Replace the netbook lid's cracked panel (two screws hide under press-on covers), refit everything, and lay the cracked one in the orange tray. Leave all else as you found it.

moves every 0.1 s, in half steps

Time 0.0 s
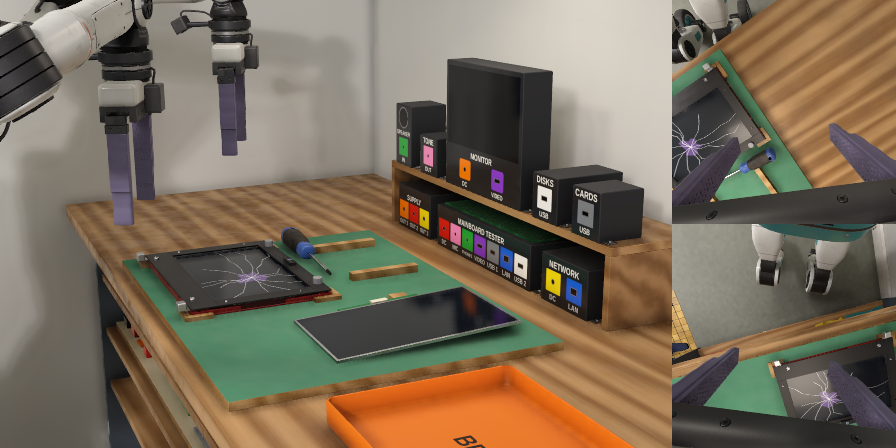C515 R433583587500600500501500600128e419529514 L456580684500600500501500600128e384517705

hold
R500496500 L500496500
R500486500e500486500 L500484500e500486500
R500470500e500470500 L500470500e500468500
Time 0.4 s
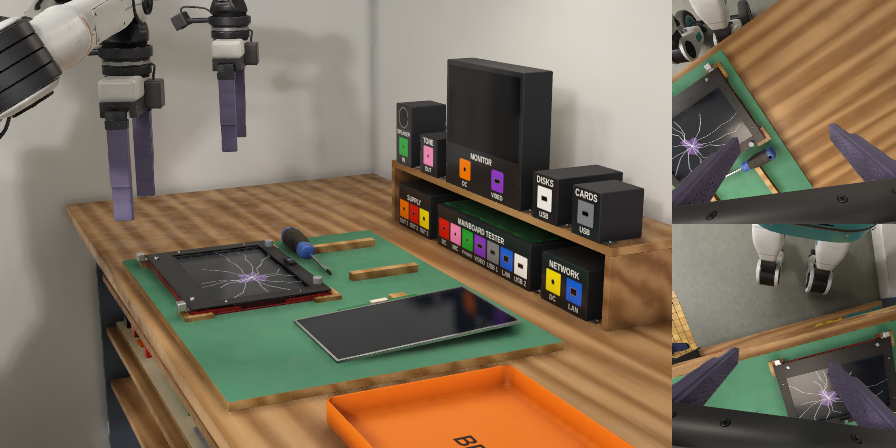C515 R433581587500600500501500600128e419528514 L456577684500600500501500600128e384516705

R500458500e500458500 L500458500e500458500
R500450500e498454501 L500450500e500456497
R500452500e498456501 L500452500e500458497
R500458500e500460500 L500460500e500460500
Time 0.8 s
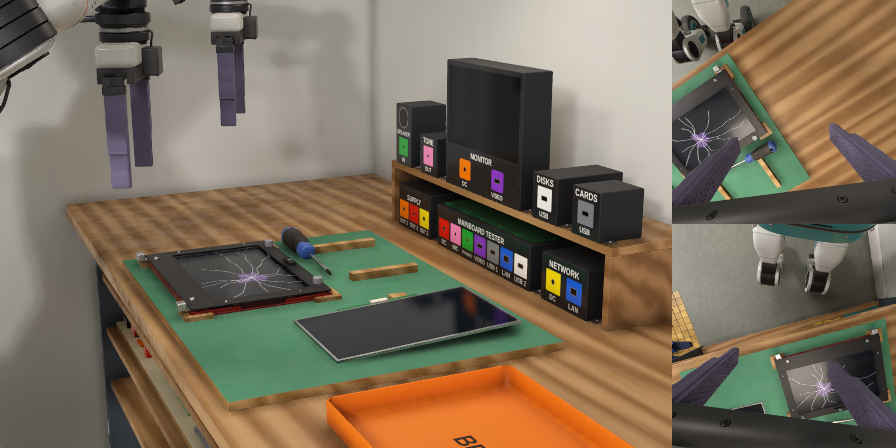C515 R433570587500600500501500600128e418518514 L456567684500600500501500600128e384506704

R500458500e500460500 L500460500e500460500
R500460500e500460500 L500460500e500460500
R500462500e500462500 L500462500e500460500
R500464500e500462500 L500462500e500462500
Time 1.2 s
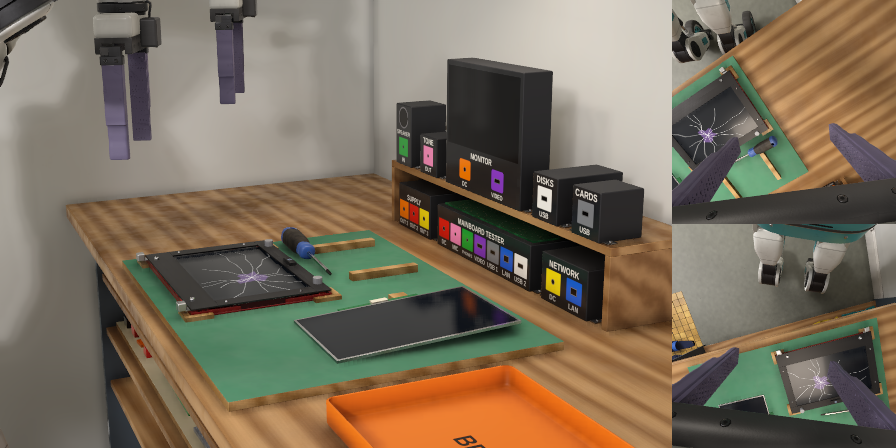C515 R433561587500600500501500600128e418509514 L456558684500600500501500600128e384497704

R500464500e500462500 L500464500e500462500
R500462500e500462500 L500462500e500462500
R500464500e502464499 L500464500e501464502
R500474500e503466497 L500474500e501466504
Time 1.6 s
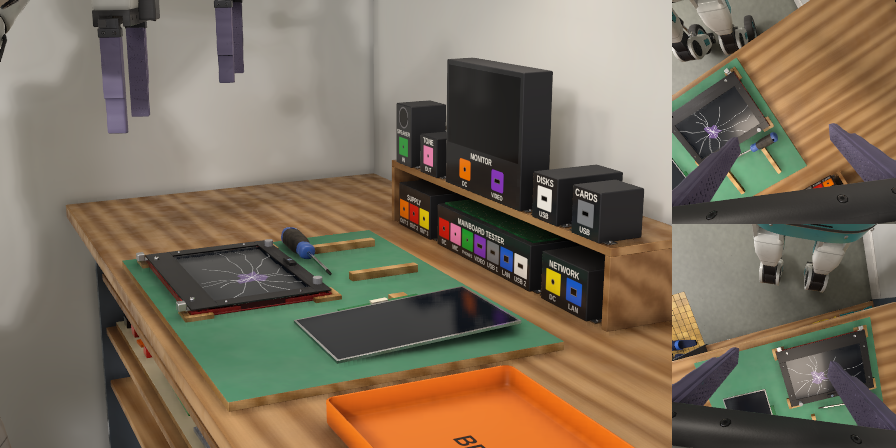C515 R433553587500600500501500600128e418500514 L456550684500600500501500600128e384489704

R500488500e502480499 L500490500e500478503
hold
hold
hold
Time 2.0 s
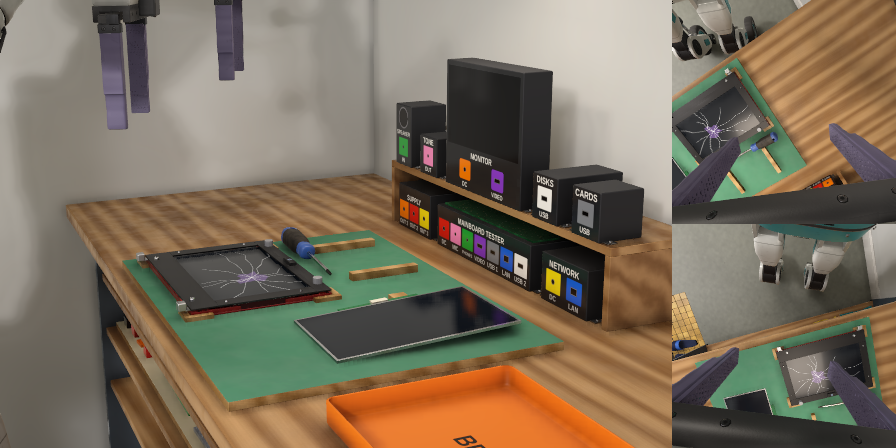C515 R433552587500600500501500600128e419498514 L456549684500600500501500600128e384486705

hold
hold
B501500492
B504500476
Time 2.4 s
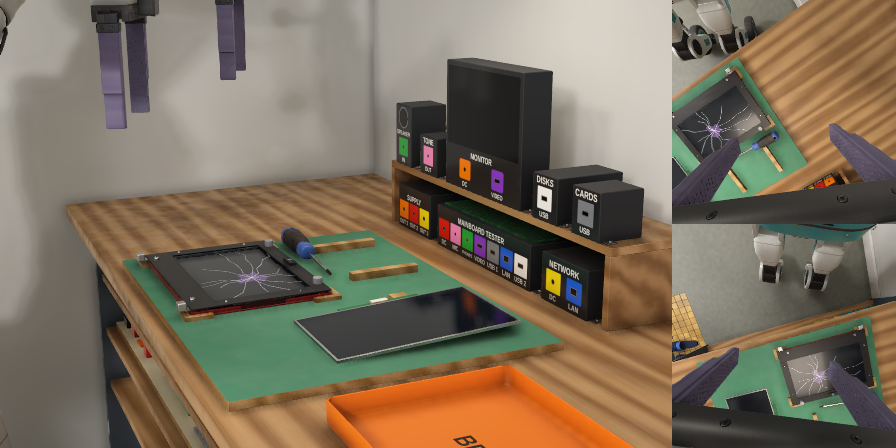C515 R433552585500600500503500600128e418498514 L458549682500600500503500600128e385486704

B507500459
L503500495 B510500448
R500500497 B510499444
B509499449
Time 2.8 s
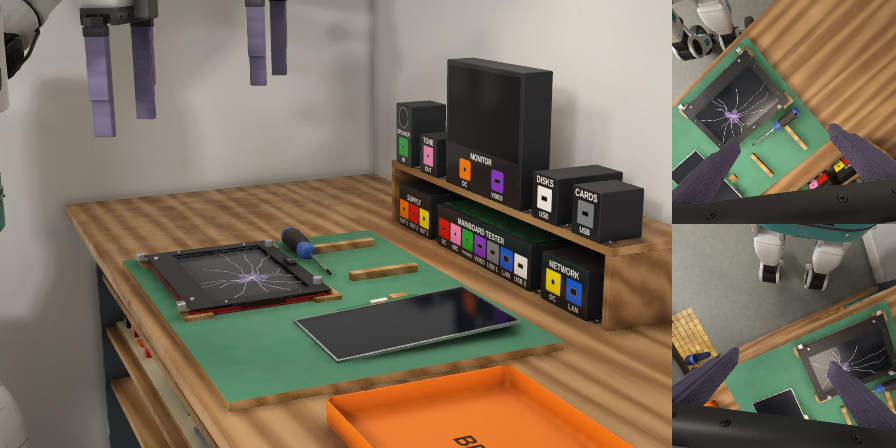C515 R435552570500600500518500598128e409498502 L475549661500600500518500598128e405486696

B507500462
B503500480
L500500506 B501500499
R498500504 B503500515
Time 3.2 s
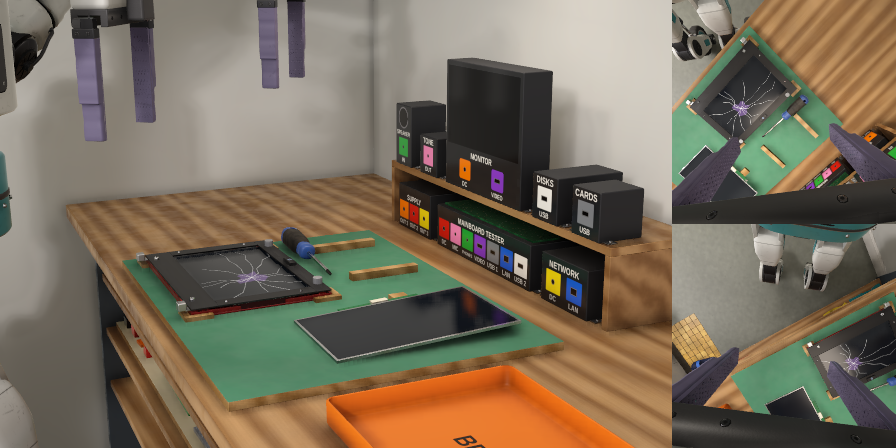C515 R435552565500600500523500597128e405498497 L479549655500600500523500597128e415486691

B507500528
L501502502 B510500540
R503500500 L500502503 B513501551
B515501560
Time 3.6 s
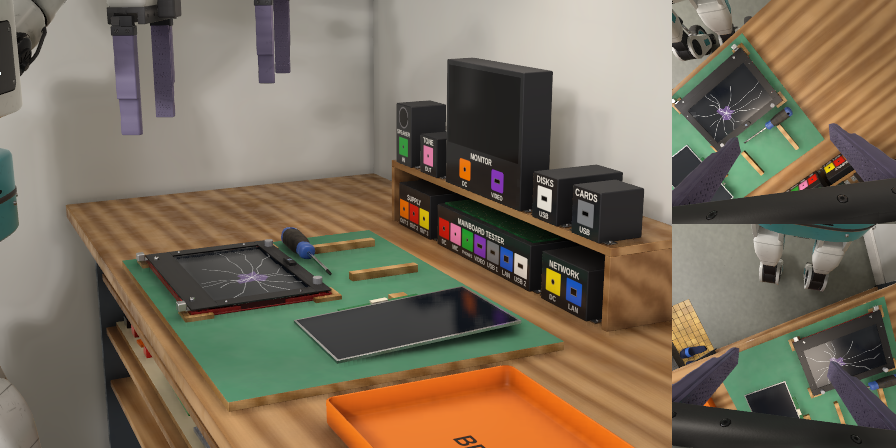C515 R443552577500600500509500600128e420498505 L474549672500600500509500600128e406486698

R500500503 L500500503 B517501567
B518501571
B518501572
L498500501 B517501571
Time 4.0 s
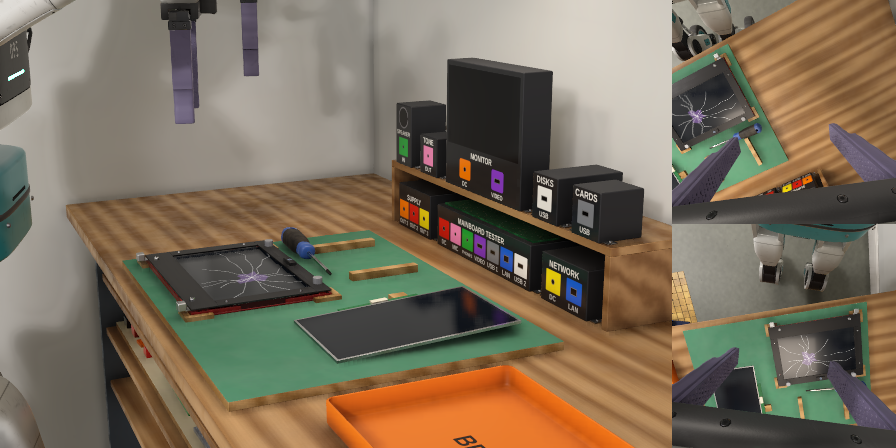C515 R451552595500600500490500600128e444498522 L463549694500600500490500600128e389486708

B516501568
B515501562
B513501553
L502500499 B511501542
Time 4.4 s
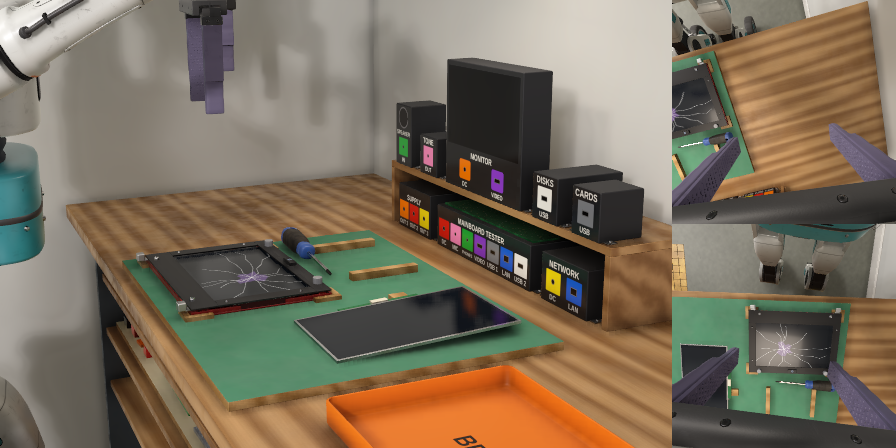C515 R455552616500600500469500595128e462498541 L446549716500600500469500595128e372487713

B508500530
B504500517
R500500497 L502498496
R500498497
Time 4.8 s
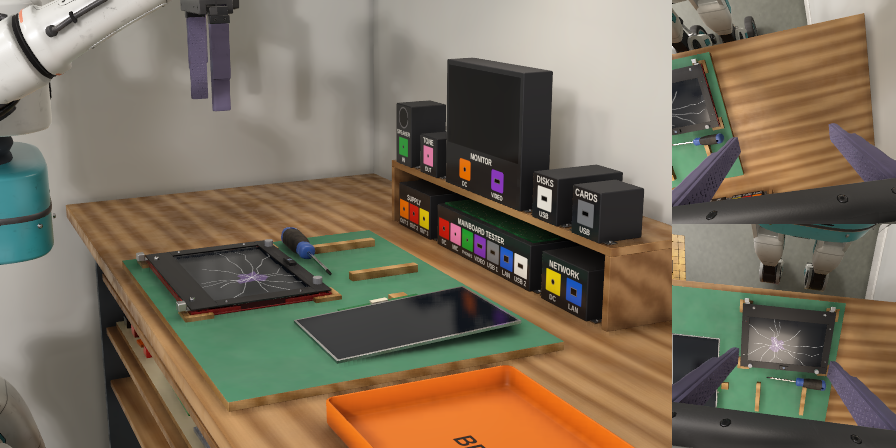C515 R455552621500600500465500594128e467498548 L442549719500600500465500594128e367486714

hold
hold
hold
hold
B501500494
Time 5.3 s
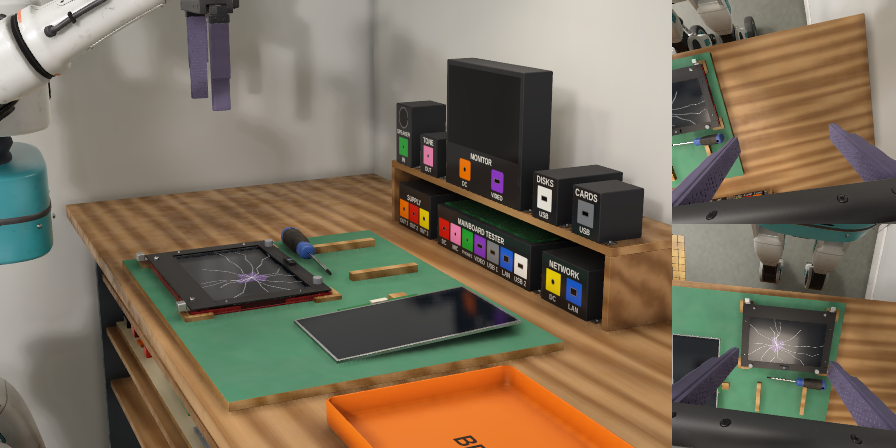C515 R455552620500600500465500594128e467498548 L442549719500600500465500594128e367486714

B503500484
B504500480
B503500487
hold
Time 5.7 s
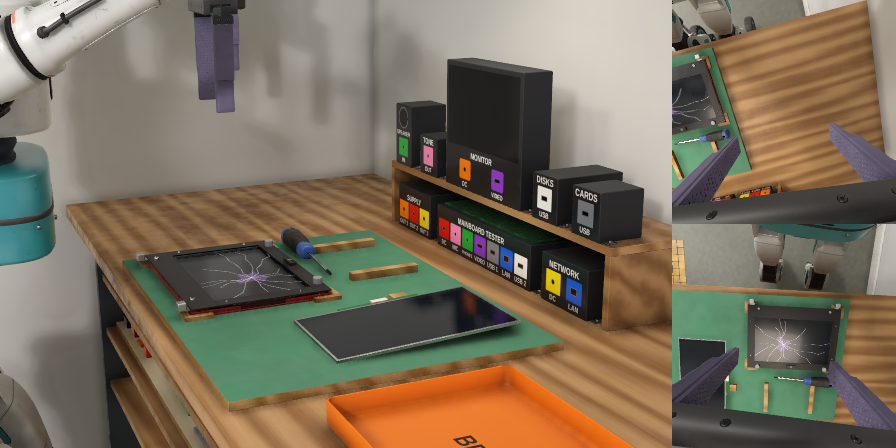C515 R458552617500600500470500595128e466498543 L449549716500600500470500595128e374486714

hold
hold
hold
hold
L498500501
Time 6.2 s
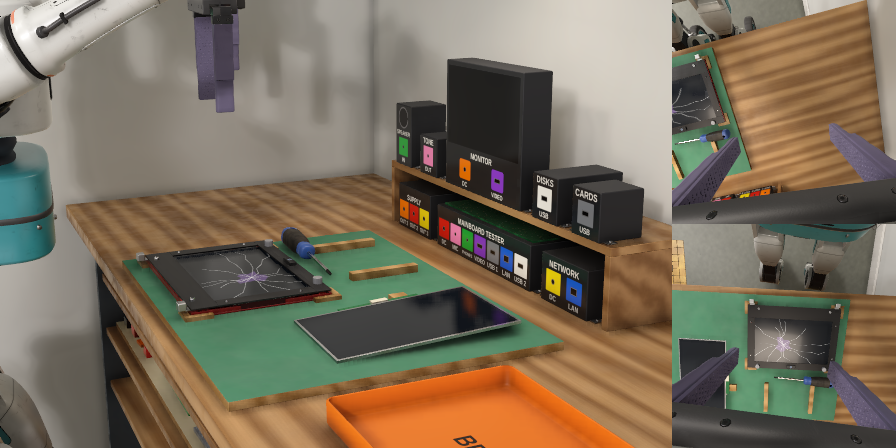C515 R457552617500600500470500595128e466498544 L449549716500600500470500595128e374486714

L498500504502502499500
L497500508
L493500514502504496500
L492500518503506495500e476502505
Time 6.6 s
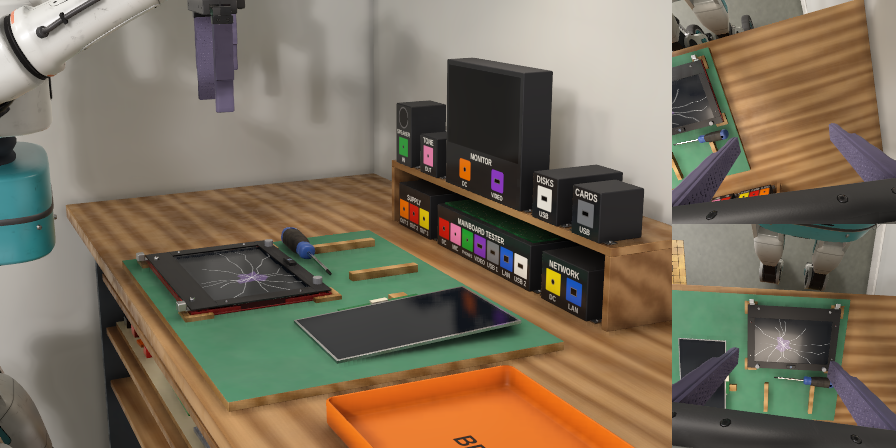C515 R457552617500600500470500595128e466498544 L448549718502600501472499596128e372487715

L490500522505508493500e473502505
L490500525505510490500e467504508
L487502527506512489500e463508509
L485502529506514489500e458512510
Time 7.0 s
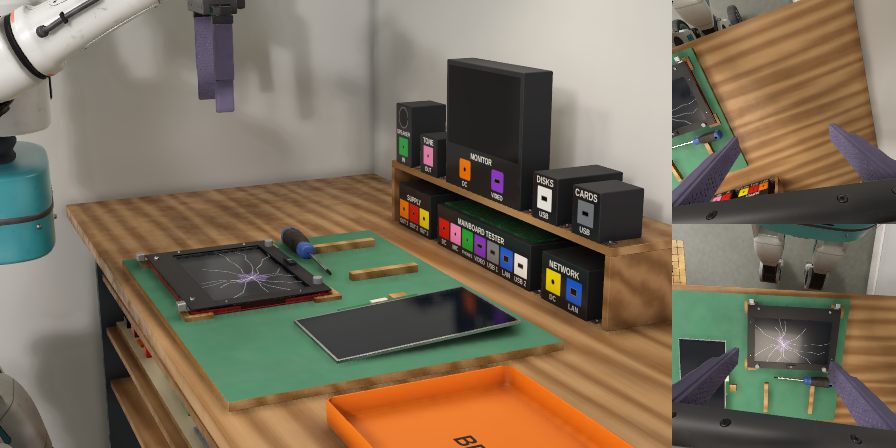C515 R457552617500600500470500595128e466498543 L446549723509599505479497598128e365488716

L485504529508518488500e457516511
L487508527509520486500e452520512
L488510526509522486500e452524512
L490512522510526484500e452530512
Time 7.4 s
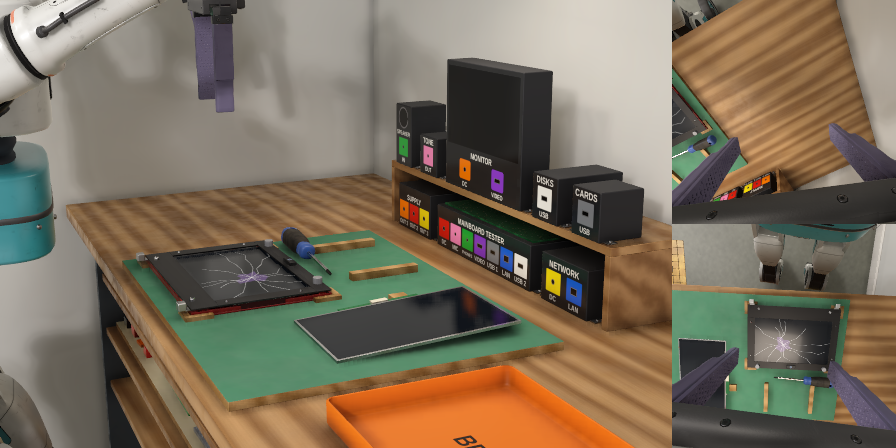C515 R457552617500600500470500595128e466498543 L443551730520598509494493600128e355493719

L497518521511528482500e451536514
L504530526515528481500e455544515
L512542526518530479500e458550516
L523546514520534477500e461558516
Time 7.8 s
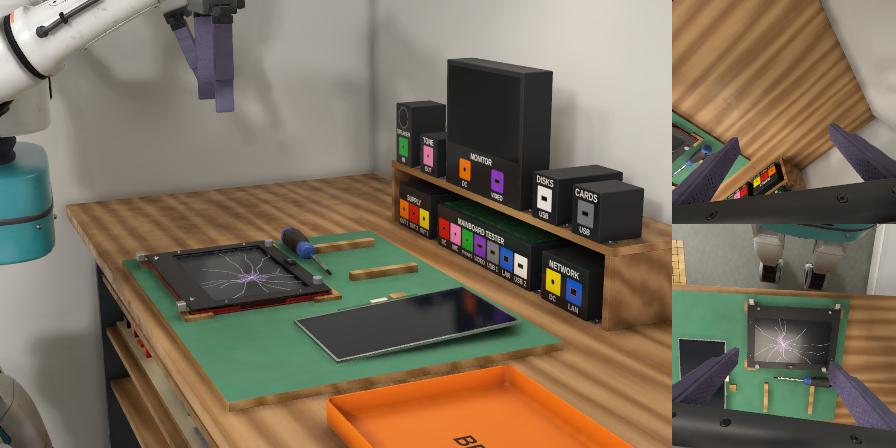C515 R457552617500600500470500595128e466498543 L444557735537592513514481597128e344502723

L534544494521538476500e469564516
L547542472522544473500e476568515
L559534446522552470500e486570515
L568522420524556466500e496574514
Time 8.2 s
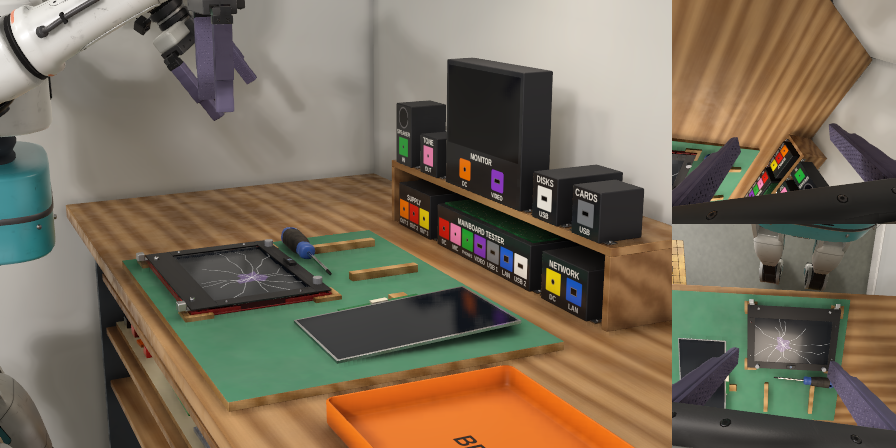C515 R457552617500600500470500595128e466498543 L454566729560580510540460583128e339517726

L575506392525560462500e510578515
L572504413522546462500e513560512
L561518481514520464500e505528506
L546536529508506469500e496508501
